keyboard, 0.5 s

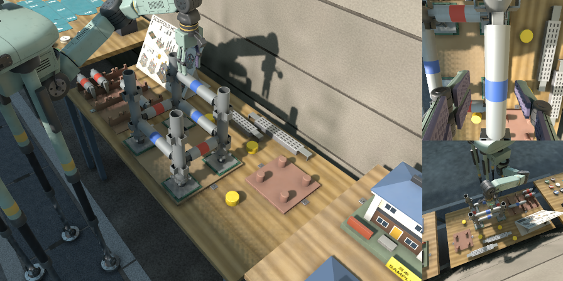R -73 708 1129, -1 100 1, 78 0 63, 56. Base. Camera 1770, 0 69 72, 100 0 0

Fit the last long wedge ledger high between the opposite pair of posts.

> a84 r36 w66 z3
